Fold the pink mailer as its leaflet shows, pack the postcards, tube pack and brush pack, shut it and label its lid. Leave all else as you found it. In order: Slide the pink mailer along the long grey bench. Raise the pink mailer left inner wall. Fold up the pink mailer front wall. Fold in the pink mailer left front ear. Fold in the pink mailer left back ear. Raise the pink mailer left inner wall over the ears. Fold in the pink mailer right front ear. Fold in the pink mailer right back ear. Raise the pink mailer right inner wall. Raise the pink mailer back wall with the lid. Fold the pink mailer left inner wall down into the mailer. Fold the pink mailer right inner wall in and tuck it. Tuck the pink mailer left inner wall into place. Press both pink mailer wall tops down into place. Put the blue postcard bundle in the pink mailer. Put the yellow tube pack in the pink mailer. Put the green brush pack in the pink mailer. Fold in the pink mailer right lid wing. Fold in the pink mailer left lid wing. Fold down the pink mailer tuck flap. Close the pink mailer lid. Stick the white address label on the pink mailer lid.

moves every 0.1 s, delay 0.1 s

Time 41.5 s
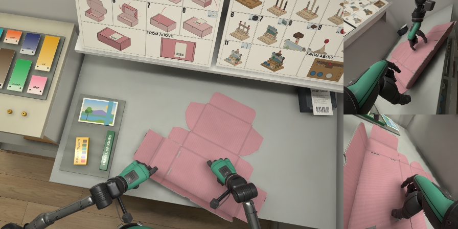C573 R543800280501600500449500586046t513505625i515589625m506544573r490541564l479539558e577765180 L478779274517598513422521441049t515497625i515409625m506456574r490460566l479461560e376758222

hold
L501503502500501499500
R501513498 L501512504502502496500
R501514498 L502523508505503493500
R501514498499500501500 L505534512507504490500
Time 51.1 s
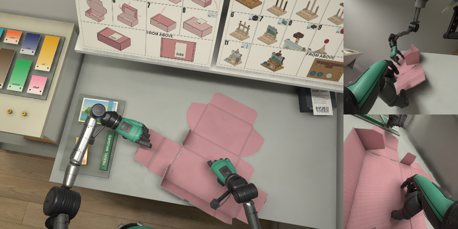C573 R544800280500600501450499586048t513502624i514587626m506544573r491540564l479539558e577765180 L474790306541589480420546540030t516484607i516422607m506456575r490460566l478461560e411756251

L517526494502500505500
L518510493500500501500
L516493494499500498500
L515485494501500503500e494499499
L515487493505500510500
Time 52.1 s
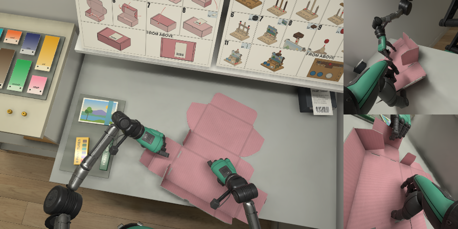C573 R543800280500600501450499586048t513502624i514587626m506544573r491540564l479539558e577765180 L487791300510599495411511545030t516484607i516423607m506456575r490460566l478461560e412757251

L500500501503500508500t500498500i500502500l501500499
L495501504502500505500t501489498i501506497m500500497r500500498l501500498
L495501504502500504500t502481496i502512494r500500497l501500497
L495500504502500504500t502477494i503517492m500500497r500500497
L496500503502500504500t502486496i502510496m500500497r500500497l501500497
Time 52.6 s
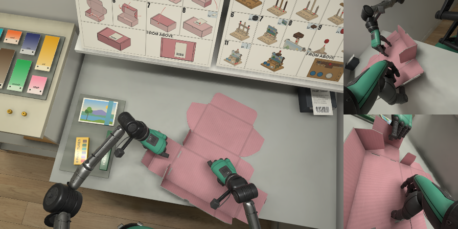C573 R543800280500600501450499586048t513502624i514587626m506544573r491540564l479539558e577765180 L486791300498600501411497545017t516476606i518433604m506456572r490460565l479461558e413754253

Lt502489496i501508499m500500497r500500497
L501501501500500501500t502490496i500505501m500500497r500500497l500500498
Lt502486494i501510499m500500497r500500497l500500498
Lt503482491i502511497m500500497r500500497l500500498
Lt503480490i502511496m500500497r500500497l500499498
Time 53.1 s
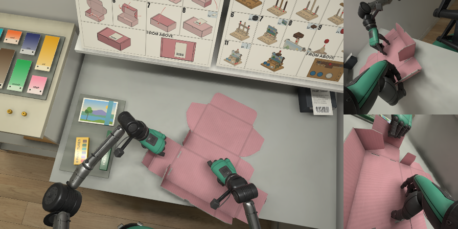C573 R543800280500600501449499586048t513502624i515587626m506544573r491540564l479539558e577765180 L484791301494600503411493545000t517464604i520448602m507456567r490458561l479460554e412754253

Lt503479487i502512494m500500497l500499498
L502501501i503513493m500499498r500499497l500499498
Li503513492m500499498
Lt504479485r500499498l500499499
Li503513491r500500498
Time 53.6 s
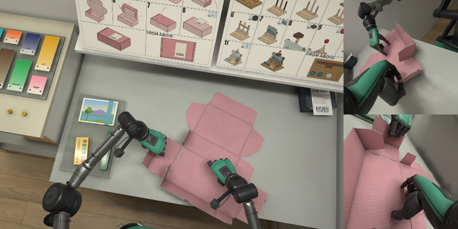C573 R543800280500600501450499586048t513502624i515587626m506544573r491540564l479539558e577765180 L484791301494600503411493545000t517464606i520448604m507455563r490457558l479459552e412754253

L502500501500499501500
L505497499503499507500
L510493496507500514500
L517485492510500522500
L523479489512500527500
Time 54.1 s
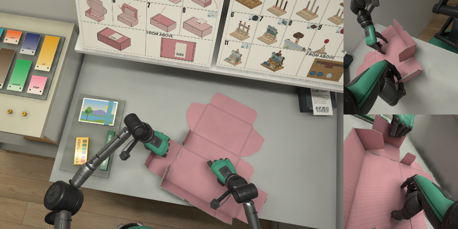C573 R543800280500600501450499586048t513502624i515587626m506544573r491540564l479539558e577765180 L485789300485599508412483544000t517464606i520448604m507455563r490457556l478459551e414752255

L530476485513499528500
L536476482513499526500e547473513
L540481480510500521500e546467511
L540487481507500515500e543470506
L533494484e534484500
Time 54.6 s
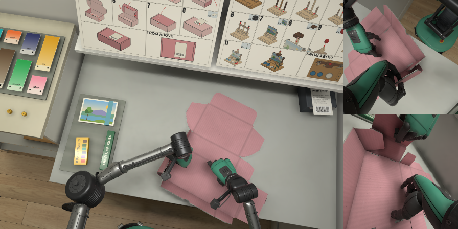C573 R543800280500600501449499586048t513502624i515587626m506544573r491540564l479539558e577765180 L501777292443577529431436535000t517464606i520448604m507455563r490457556l478459551e434740261

L524498489501499502500t502483490i502511493
L513500495t501494497i501504498
L506499498t500501500i500500499
L503499500t500501499i499499499
Lt500502499i499497500
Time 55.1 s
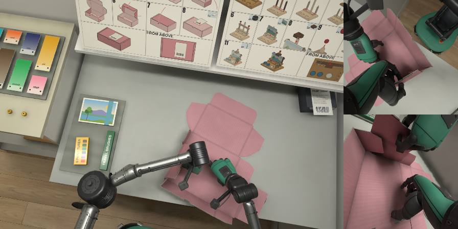C573 R543800280500600501450499586048t513502624i515587626m506544573r491540564l479539558e577765180 L509776287440574530434433533000t517465608i520449604m507455563r490457556l478459551e445736261

Lt500502499i499496501
Lt500504500i499496501
Lt501503499i500497500
Lt501502499
hold
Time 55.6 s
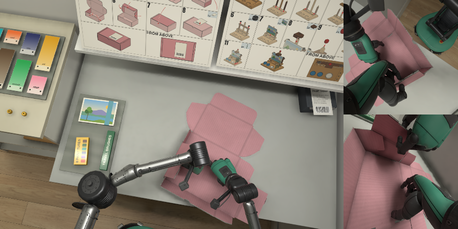C573 R543800280500600501450499586048t513502624i515587626m506544573r491540564l479539558e577765180 L509775287440574530433433533006t517470607i519444605m507455563r490457556l478459551e445736261

R501512498 L501500502499500499500t500503499i499495501m500500503r500501502l500501501
R505500495 L502491501496500493500t499509500i498488502m500501507r500502504l500501504
R510484491 L504482500493500486500t498515499i497483502m500502507l500501503
R516461488 L504477500491500482500t497515500i498485501m500501507r500503504l501501505
R518447482501502501500i500501500m500500501r500500502l500500501 L504477499491498481500t499510500m500500505r500502504l501501504
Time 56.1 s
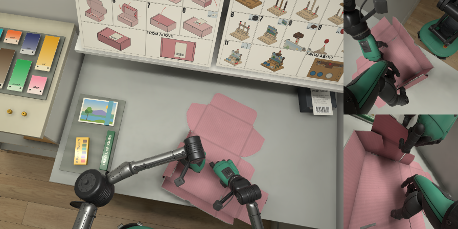C573 R546796277500600500449500586049t515503625i515590626m506544573r491540564l479539558e578764178 L511771287451583525425445537024t516481606i517428607m507457570r490459560l478460554e442736261

R517454467503509501500 L508484502494491482500t500502500l501501504
R516470453506516502500 L513492506496483483500t501498499r500500502l500500502
R514488441508523502500 L516497509497478484500r500500502
R511498436509526503500 L515498509497478484500l500500501
R507502439509525503500 L514499508498479484500r500499501
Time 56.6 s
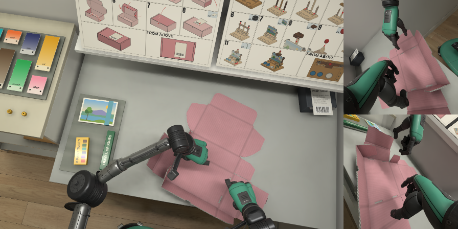C573 R555779256499599510473490596049t515503625i515591626m506544574r491540566l479539559e589760158 L517765289476597508405475520030t516484607i516423607m507457574r490461565l479461559e436740261

R506503444508523502500e516454426 L512500508498481485500r500499501
R503502458505517502500e517445449 L511511507498483487500
R499501479e510464477 L509528505498486489500e487520492
R499501495500502501500 L506539504499490493500e488521491
R500500501500500500500 L503536503
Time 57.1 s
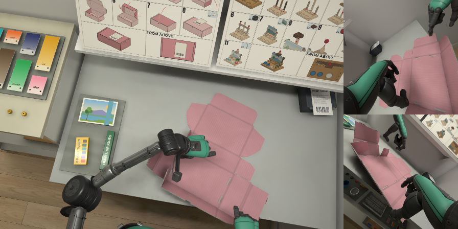C573 R556780236500598521502479598049t515503625i515591626m506544574r491540566l479539559e596742127 L524770292497600500400497492030t516484607i516423607m507457574r490460566l479461560e430748258

L501526500
L500511499
R500500499 L500502499
hold
hold
hold
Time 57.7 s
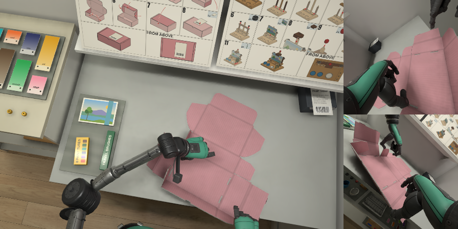C573 R556780236500598521502479598049t515503625i515591626m506544574r491540566l479539559e596742127 L525781292500600500401500488030t516484607i516423607m507457574r490460566l479461560e428753256

hold
L499499498
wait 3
Lt500500501i500499502
L500499500t501504507i499494510
Lt503512514i498484516
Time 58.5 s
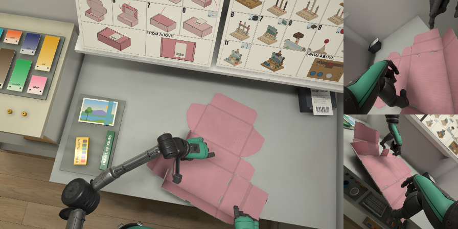C573 R556780236500598521502479598049t515503625i515591626m506544574r491540566l479539559e596742127 L524781292500600500401500489030t516484607i516422608m507457574r490460566l479461560e427753256

Lt499521515i499480514
Lt497522508i501481505
Lt498515502
Lt499507499
hold
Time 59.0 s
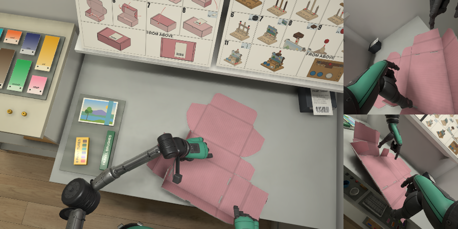C573 R556780236500598521502479598049t515503625i515591626m506544574r491540566l479539559e596742127 L524780292500600500401500488068t515510623i515396624m507457574r490460566l479461560e427753256

hold
Lt500501500
hold
hold
hold
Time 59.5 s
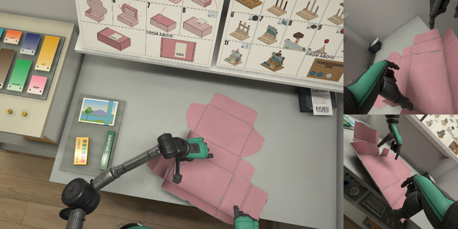C573 R556780236500598521502479598049t515503625i515591626m506544574r491540566l479539559e596742127 L524780292500600500401500488072t515513623i516395624m507457574r490460566l479461560e427753256

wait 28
L500504500t500495501i499511502
L500508499t500490502i499516502
L500511499t500489501i500509501
L501512499t500488500i500505500
L501514499t500497500i500504500
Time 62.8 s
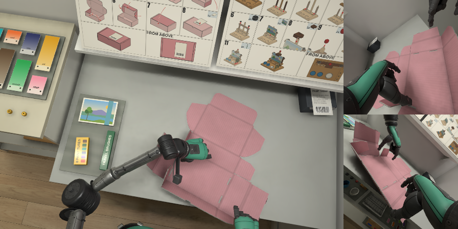C573 R556780236500598521502479598049t515503625i515591626m506544574r491540566l479539559e596742127 L525784292500600500401500488054t515501625i515408625m507457574r490460566l479461560e427754255

L501515499t500484501i501520500m500500498r500500498l500500498
L500515499t500497500i500501500m500500501r499500500l501500500
L500514499t501487499i501509499m500500499r500500499l500500499
L500514499t500505499i500491500m500500501r500500501l500500501
R500502500501500500500 L501515499
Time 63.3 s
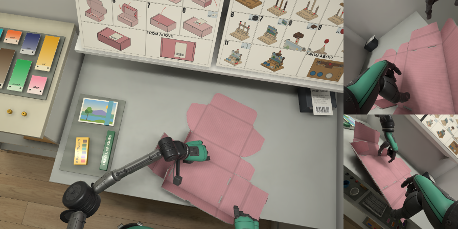C573 R556780236500598521502479598049t515503625i515591626m506544574r491540566l479539559e596742127 L525791291500600500401500489038t515490625i515418626m507457573r490460565l479461559e427757254

R501511499504500500500 L501515499
R501523498509500499500 L501514499
R499533501513499499500 L500514498500499499500
R497536507514498500500 L500514498
R496524520509498500500 L500512499
